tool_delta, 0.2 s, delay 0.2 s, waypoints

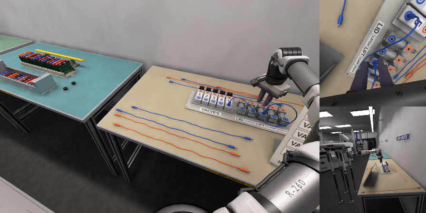R 481 443 501, 14 99 6, -35 0 94, 21. Base. Camera 592, 0 69 73, 100 0 0

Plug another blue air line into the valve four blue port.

R601530455499557514500 B500500500
